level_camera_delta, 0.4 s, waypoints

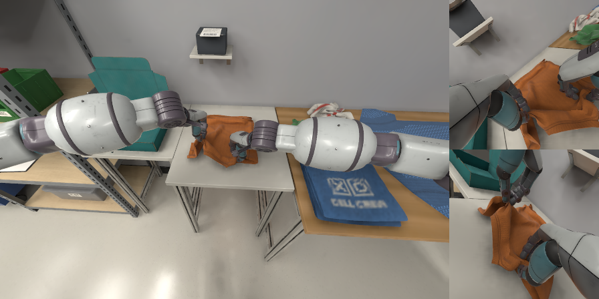R 58 565 469, -1 100 3, -38 -3 92, 17, tips 22 43 151, 30 79 153, 6 83 154. L -102 485 508, 1 100 5, -25 6 -97, 0, tips 22 -52 152, 31 -69 155, 6 -65 152. Base. Head 0 48. Camera 585, 0 74 67, 100 0 0

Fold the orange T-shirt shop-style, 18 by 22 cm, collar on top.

R500502500500500500517t499487502i500507501m500503501 L500500501t503478490i499518492m500504498 B500500500
